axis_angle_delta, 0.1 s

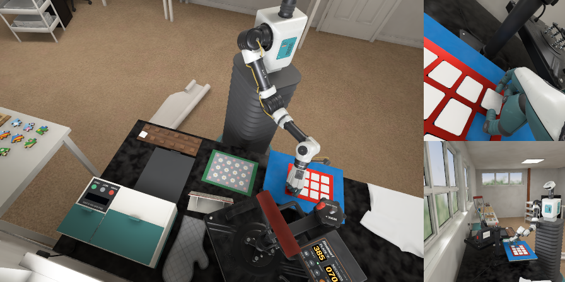R 618 -184 109, 2 2 -100, 75 -66 1, 21, tips 17 21 107, 17 71 108, 7 44 66, -10 41 59, -21 40 53. Base. Camera 819 -764 1124, -50 26 -83, 40 91 4

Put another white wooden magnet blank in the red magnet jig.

position: 0.0 0.1 0.9; rotation: -0.72 0.70 -0.02 1.6; gripper: 0.6; thumb: 0.0 0.4 -0.1; index: 0.0 -0.5 -0.1; middle: 0.0 0.1 -0.2; ring: -0.1 0.0 0.0; little: 0.0 0.1 -0.1
base: 0.0 0.0 0.0
